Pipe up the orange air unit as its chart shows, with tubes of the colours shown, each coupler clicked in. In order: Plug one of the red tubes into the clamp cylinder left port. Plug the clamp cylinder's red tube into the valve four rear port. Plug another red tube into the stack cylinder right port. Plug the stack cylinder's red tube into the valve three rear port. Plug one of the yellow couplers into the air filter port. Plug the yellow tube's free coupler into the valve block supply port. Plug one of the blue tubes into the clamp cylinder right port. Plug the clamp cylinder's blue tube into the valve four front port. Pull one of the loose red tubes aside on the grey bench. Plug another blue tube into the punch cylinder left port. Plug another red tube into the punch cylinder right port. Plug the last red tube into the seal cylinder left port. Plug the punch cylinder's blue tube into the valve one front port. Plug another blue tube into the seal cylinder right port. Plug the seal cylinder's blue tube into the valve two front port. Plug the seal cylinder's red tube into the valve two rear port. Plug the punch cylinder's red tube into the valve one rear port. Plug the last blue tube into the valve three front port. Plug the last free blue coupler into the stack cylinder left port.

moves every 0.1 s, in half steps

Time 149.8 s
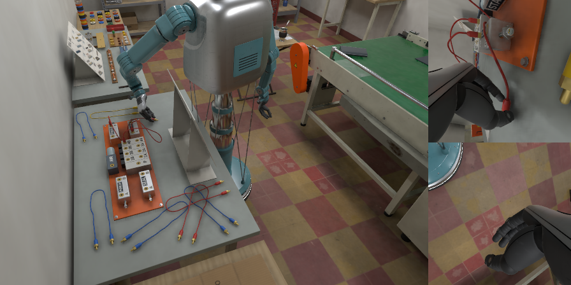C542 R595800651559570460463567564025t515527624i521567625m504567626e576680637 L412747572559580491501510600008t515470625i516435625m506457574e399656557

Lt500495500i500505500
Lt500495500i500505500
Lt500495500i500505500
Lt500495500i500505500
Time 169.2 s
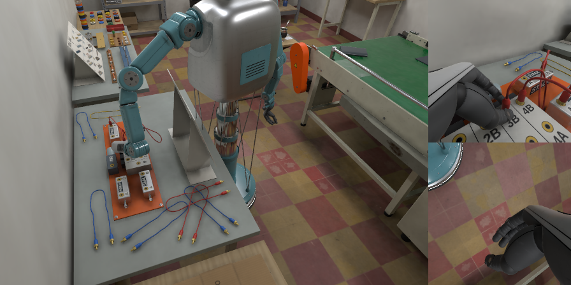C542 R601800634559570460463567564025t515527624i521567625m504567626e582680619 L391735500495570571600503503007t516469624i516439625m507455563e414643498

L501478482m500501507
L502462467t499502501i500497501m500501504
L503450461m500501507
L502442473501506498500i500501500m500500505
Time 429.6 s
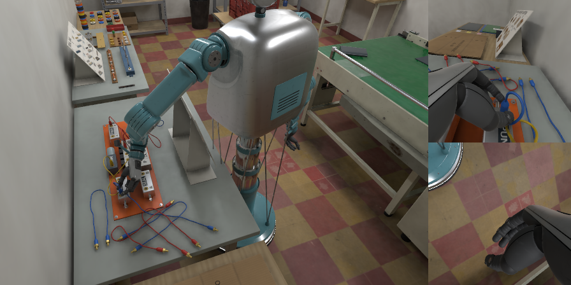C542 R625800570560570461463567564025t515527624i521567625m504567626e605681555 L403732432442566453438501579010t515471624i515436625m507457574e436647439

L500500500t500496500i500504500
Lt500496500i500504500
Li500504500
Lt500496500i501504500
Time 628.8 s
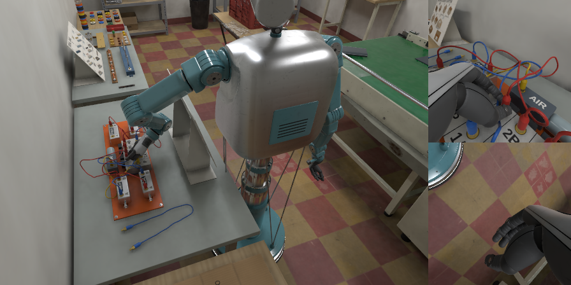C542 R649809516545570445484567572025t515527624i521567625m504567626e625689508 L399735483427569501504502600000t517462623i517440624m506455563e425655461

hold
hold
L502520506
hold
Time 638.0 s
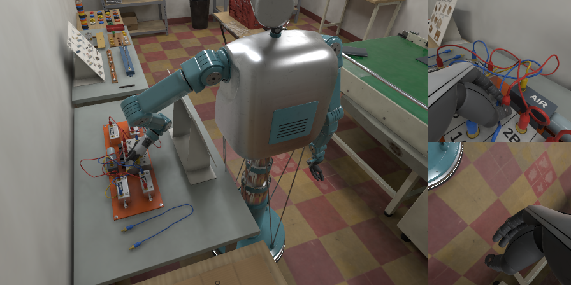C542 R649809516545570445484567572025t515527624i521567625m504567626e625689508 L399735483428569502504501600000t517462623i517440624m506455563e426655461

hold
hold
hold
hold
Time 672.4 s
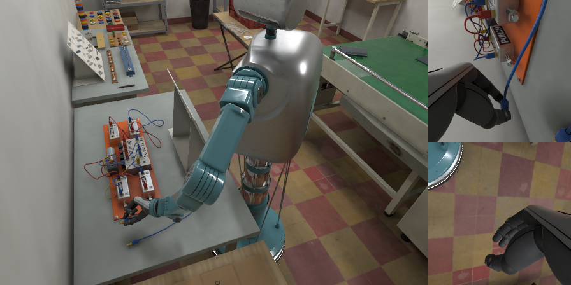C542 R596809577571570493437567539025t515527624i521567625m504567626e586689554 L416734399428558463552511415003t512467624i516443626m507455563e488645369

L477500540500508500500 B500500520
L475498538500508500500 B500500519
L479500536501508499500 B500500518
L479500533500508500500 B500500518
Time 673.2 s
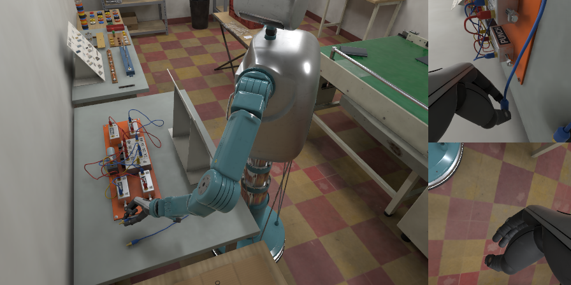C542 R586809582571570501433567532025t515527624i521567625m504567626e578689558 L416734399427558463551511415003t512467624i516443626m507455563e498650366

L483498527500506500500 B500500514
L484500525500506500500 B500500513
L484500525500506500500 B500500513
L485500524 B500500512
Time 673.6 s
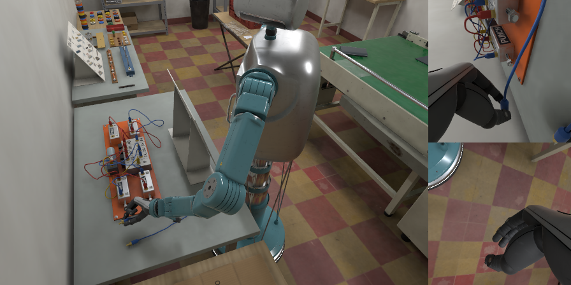C542 R582809583571570504432567529025t515527624i521567625m504567626e575689559 L415734399428558463552511415003t512467624i516443626m507455563e501653366

L488500521500504500500 B500500511
L488500521500504500500 B500500510
L488500518500504500500 B500500509
L490500517500504500500 B500500508
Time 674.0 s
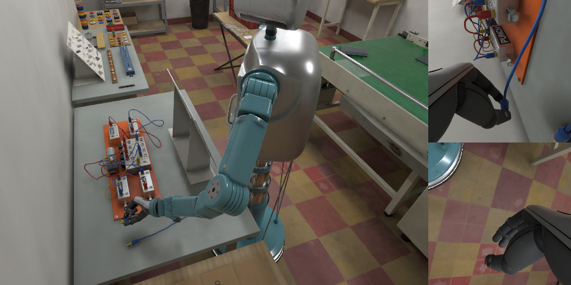C542 R579809584571570506431567527025t515527624i521567625m504567626e572689560 L415734399428558463552511415003t512467624i516443626m507455563e504655367

L492500513500504500500 B500500508
L493500512 B500500507
L493500512500502500500 B500500506
L495500511 B500500505
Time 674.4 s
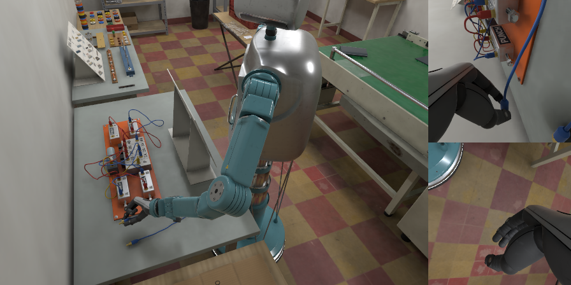C542 R577809585571570508431567526025t515527624i521567625m504567626e571689560 L416734399428558463552511415003t512467624i516443626m507455563e505656367

L495500508500502500500 B500500504
L496500505
B500500501
L498500501
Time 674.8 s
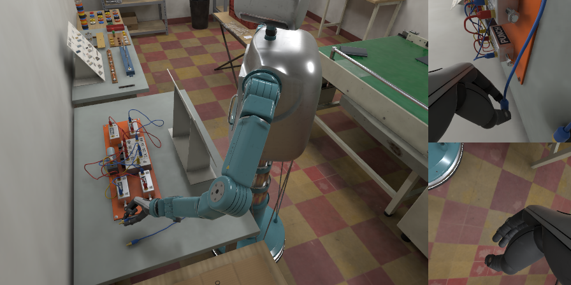C542 R576809585571570508431567525025t515527624i521567625m504567626e570689560 L416734399428558463552511415003t512467624i516443626m507455563e506657367

hold
hold
hold
hold
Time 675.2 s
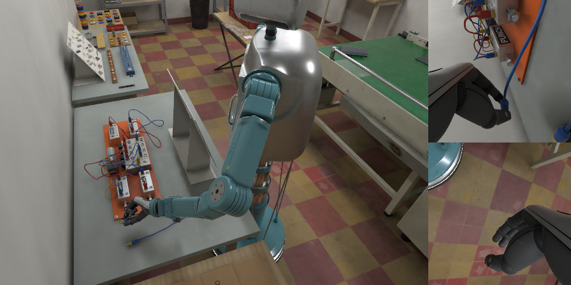C542 R576809585571570508431567525025t515527624i521567625m504567626e570689560 L415734399428558463552511415003t512467624i516443626m507455563e506657367

hold
L503474493502498503500
L507446486505496508500
L511418476509492513500
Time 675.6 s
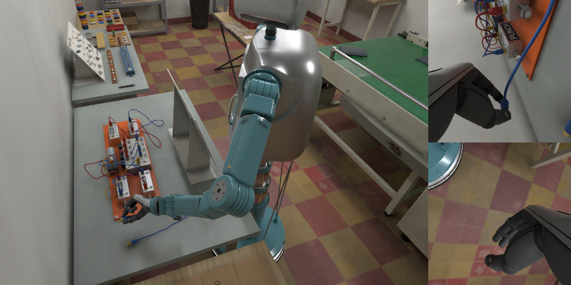C542 R576809585571570508431567525025t515527624i521567625m504567626e570689560 L416726397426556463553515417003t512467624i516443626m507455563e507653364

L513402472512492516500t501491498i502509497
L513394472514492517500t501489497i502511496
L512392474514492517500t501488496i502512495
L513392475515492519500t502486496i502513495
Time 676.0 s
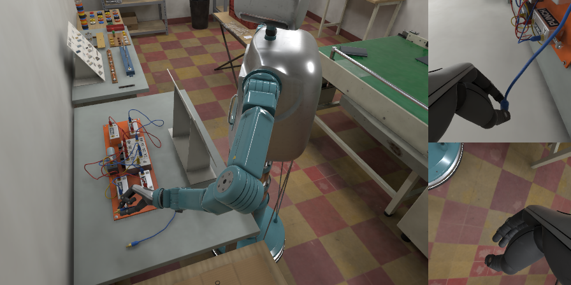C542 R576809585571570508431567525025t515527624i521567625m504567626e570689560 L419704391422551463556529422002t510467624i516444625m507455563e509637357

L513392475516494521500t503484495i502514494
L511392476517496522500t504483495i502516494
L509392477517498522500
L509392480520500523500t505483495
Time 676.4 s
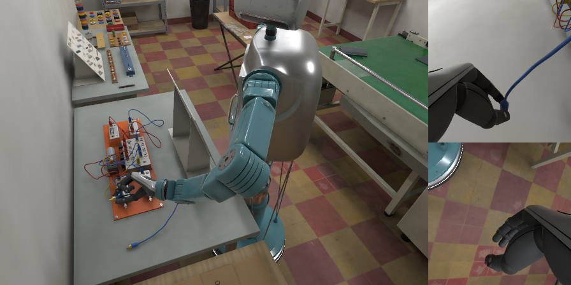C542 R576809585571570508431567525025t515527624i521567625m504567626e570689560 L421681387416543467552547428002t510466624i516444625m507455563e510617354

L508392483521502525500
L507390486522504526500
L506390487523506528500
L505392490524508527500
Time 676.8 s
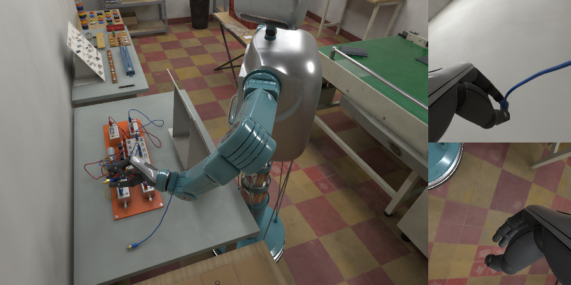C542 R576809585571570508431567525025t515527624i521567625m504567626e570689560 L423657384408531477539567436002t510467624i516444626m507455563e511600356

L505392490526510529500
L505392492526512529500
L504390495524514527500
L503392498525516524500
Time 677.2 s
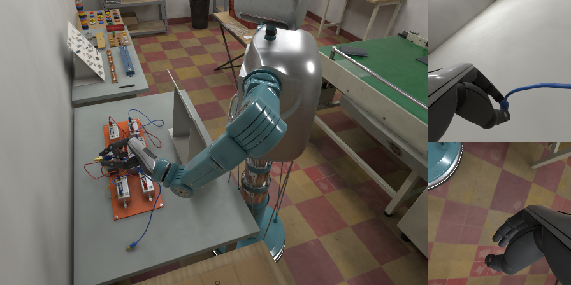C542 R576809585571570508431567525025t515527624i521567625m504567626e570689560 L423634383402516490519583448002t510467624i516444626m507455563e515590358

L503392501525516524500t505486496i502513495m500500499
L500392504525518524500t506487497i502511496
L501392509521520522500t505491498i501507498
L501392513520520520500
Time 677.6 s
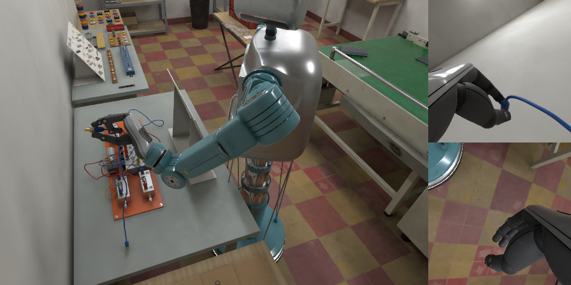C542 R576809585571570508431567525025t515527624i521567625m504567626e570689560 L424610385400501505499592462003t511467624i516444626m507455562e520584360

L502392518521522518500i501507498m500500501e521474510
L502394525520524516500
L499396532517524515500
L499400539516524514500
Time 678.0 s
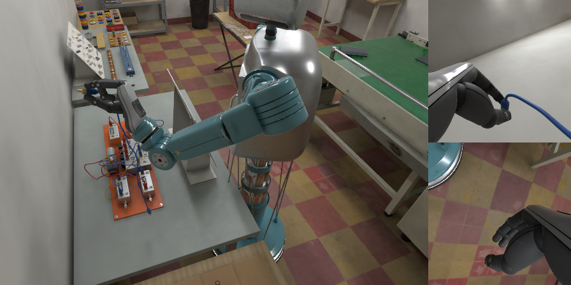C542 R576809585571570508431567525025t515527624i521567625m504567626e570689560 L424588391403488521483596476003t512467624i516444626m507455563e524580361

L500402545516524511500e505494504
L502404551516524511500e499496503
L501410554514524510500e493500500
L502430544511520510500t503488497i502510497e489504498
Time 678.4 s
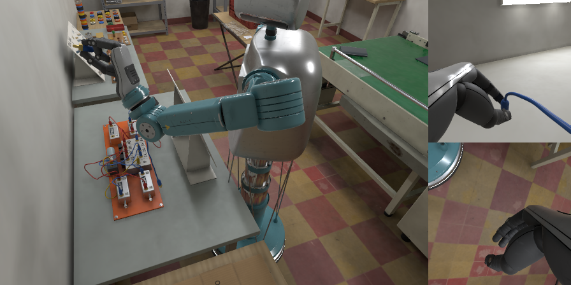C542 R576809585571570508431567525025t515527624i521567625m504567626e570689560 L424568403409478536473596490003t512467624i516443626m507455563e524579362

L502452529509514506500t503487496i502511496
L500474514t503489497i502510496m500500499
L500490504501502502500t503491498i501507497
Lm500501500
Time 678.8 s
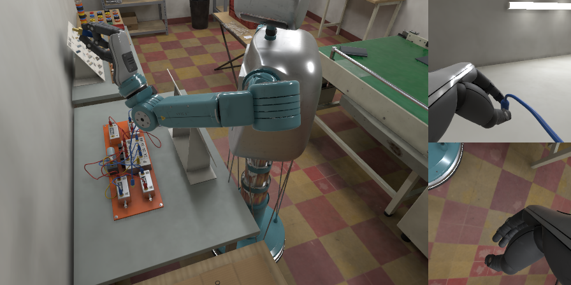C542 R576809585571570508431567525025t515527624i521567625m504567626e570689560 L425563406411475539471595494003t512467624i517444626m507455563e523580362

hold
Lm500500501
hold
hold
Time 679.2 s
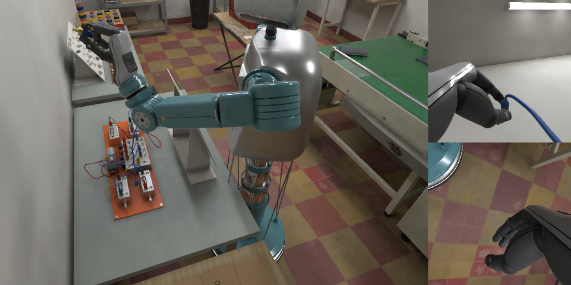C542 R576809585571570508431567525025t515527624i521567625m504567626e570689560 L425563405411475539471595494003t512467625i517443625m507455564e523580361

hold
hold
hold
hold
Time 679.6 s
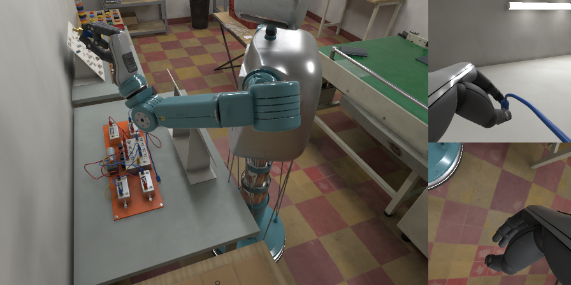C542 R576809585571570508431567525025t515527624i521567625m504567626e570689560 L425563405411475539471595494003t512467625i517443625m507455564e523580361

hold
hold
hold
hold
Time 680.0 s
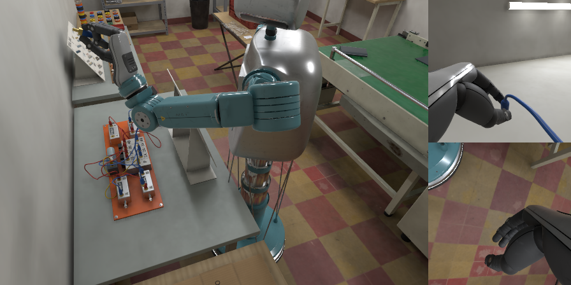C542 R576809585571570508431567525025t515527624i521567625m504567626e570689560 L425563405411475539471595494003t512467625i517443625m507455564e523580361

hold
hold
hold
hold
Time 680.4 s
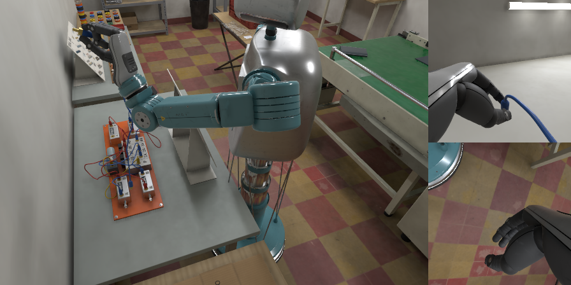C542 R576809585571570508431567525025t515527624i521567625m504567626e570689560 L425563405411475539471595494003t512467625i517443625m507455564e523580361

hold
hold
hold
hold
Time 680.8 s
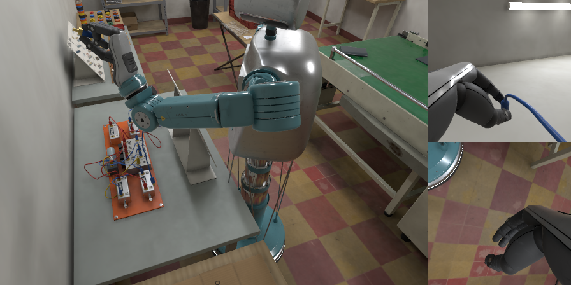C542 R576809585571570508431567525025t515527624i521567625m504567626e570689560 L425563405411475539471595494003t512467625i517443625m507455564e523580361

hold
hold
hold
hold
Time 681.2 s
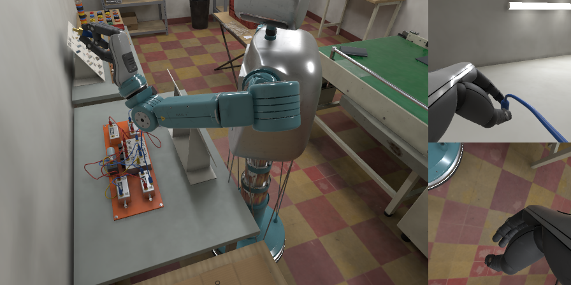C542 R576809585571570508431567525025t515527624i521567625m504567626e570689560 L425563405411475539471595494003t512467625i517443625m507455564e523580361

hold
hold
hold
hold
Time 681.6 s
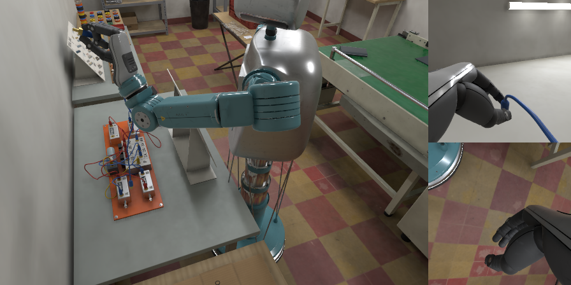C542 R576809585571570508431567525025t515527624i521567625m504567626e570689560 L425563405411475539471595494003t512467625i517443625m507455564e523580361

hold
hold
hold
hold
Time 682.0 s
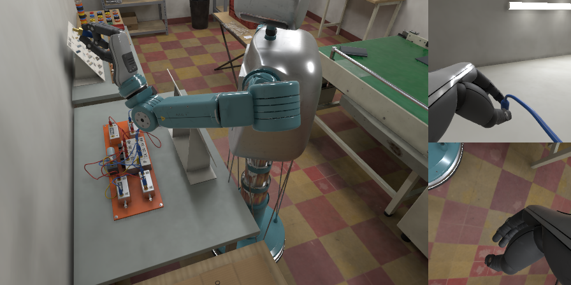C542 R576809585571570508431567525025t515527624i521567625m504567626e570689560 L425563405411475539471595494003t512467625i517443625m507455564e523580361

hold
hold
hold
hold
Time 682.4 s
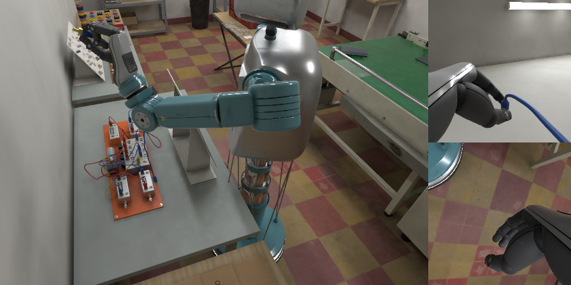C542 R576809585571570508431567525025t515527624i521567625m504567626e570689560 L425563405411475539471595494003t512467625i517443625m507455564e523580361

hold
hold
hold
hold
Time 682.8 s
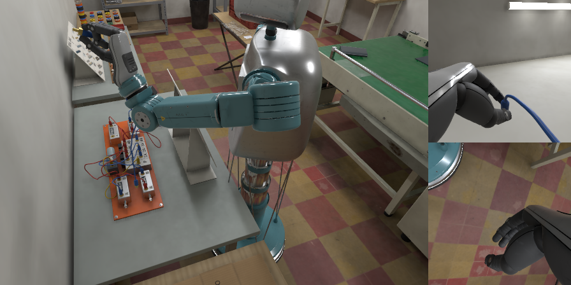C542 R576809585571570508431567525025t515527624i521567625m504567626e570689560 L425563405411475539471595494003t512467625i517443625m507455564e523580361

hold
hold
hold
hold
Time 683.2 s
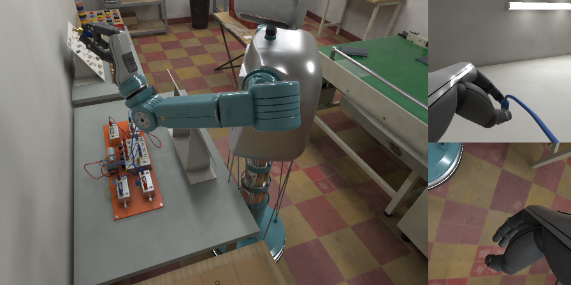C542 R576809585571570508431567525025t515527624i521567625m504567626e570689560 L425563405411475539471595494003t512467625i517443625m507455564e523580361

hold
hold
hold
hold
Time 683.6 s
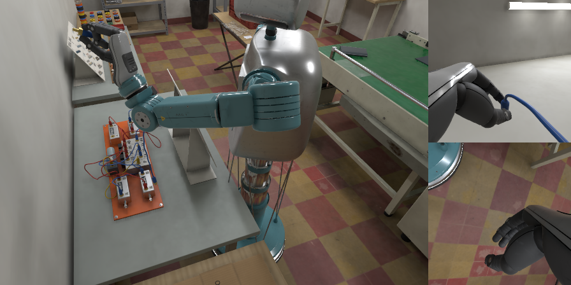C542 R576809585571570508431567525025t515527624i521567625m504567626e570689560 L425563405411475539471595494003t512467625i517443625m507455564e523580361

hold
hold
hold
hold
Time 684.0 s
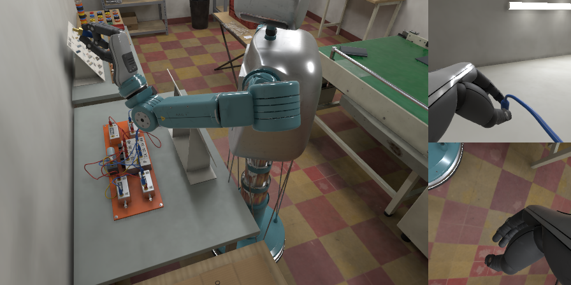C542 R576809585571570508431567525025t515527624i521567625m504567626e570689560 L425563405411475539471595494003t512467625i517443625m507455564e523580361

hold
hold
hold
hold
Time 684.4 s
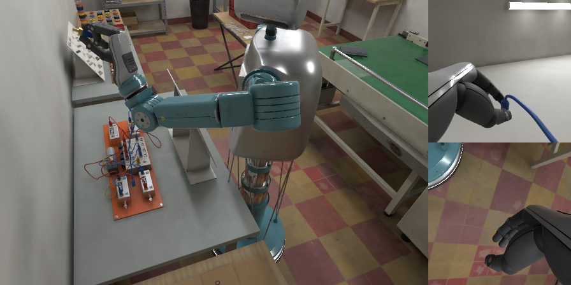C542 R576809585571570508431567525025t515527624i521567625m504567626e570689560 L425563405411475539471595494003t512467625i517443625m507455564e523580361

hold
B502497495
B507491483
B512484469
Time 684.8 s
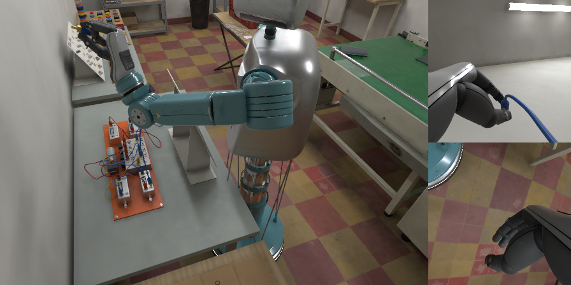C542 R578809586571570506431567528025t515527624i521567625m504567626e571689562 L421563412413475542470595495003t512467625i517443625m507455564e519580364

B517476455
B522470444
B525465435
B526463430
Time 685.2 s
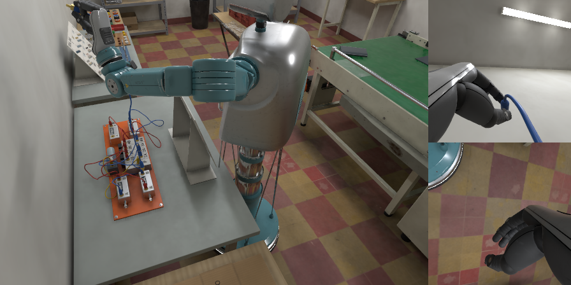C542 R589809596571570493437567539025t515527624i521567625m504567626e577689572 L403563452422475557470595500003t512467625i517443625m507455564e494580385

B526462429
B526463431
B524465435
B521470443
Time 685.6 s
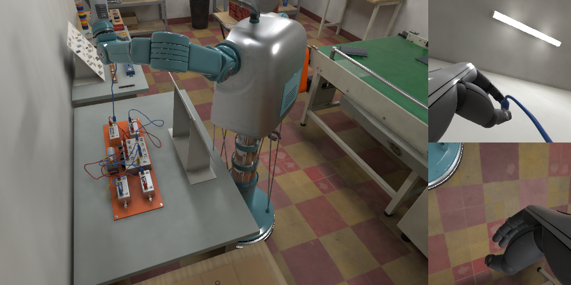C542 R605809603568570478447567551025t515527624i521567625m504567626e588689582 L393563502435475572471595506003t512467625i517443625m507455564e467580417

B518476454
B513483468
B507490482
B504497492
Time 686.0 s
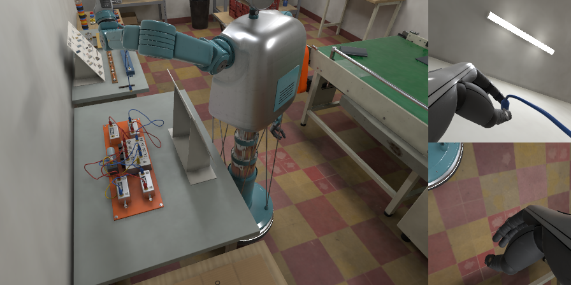C542 R611809606566570473452567556025t515527624i521567625m504567626e594689587 L392563523441475577471595509003t512467625i517443625m507455564e457580436

B508500488
B517499474
B527496458
B536494446
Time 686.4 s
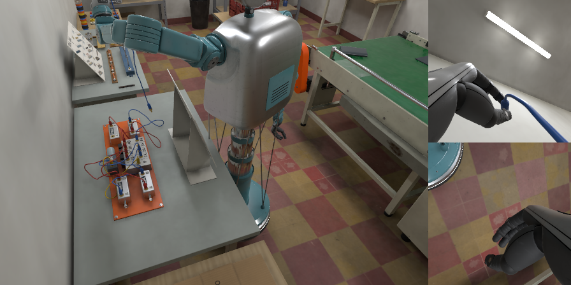C542 R612809605563570467457567560025t515527624i521567625m504567626e593689588 L386563542449475582473595512003t512467625i517443625m507455564e445580447

B543493438
B546492432
B547492429
B547492429
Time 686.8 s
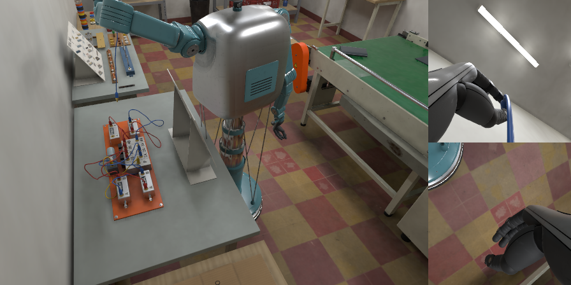C542 R613809604555570454470567568025t515527624i521567625m504567626e592689592 L379563590467475591476595517003t512467625i517443625m507455564e418580484

B544492434
B539493441
B531495452
Lt502490497i500506498 B523497464
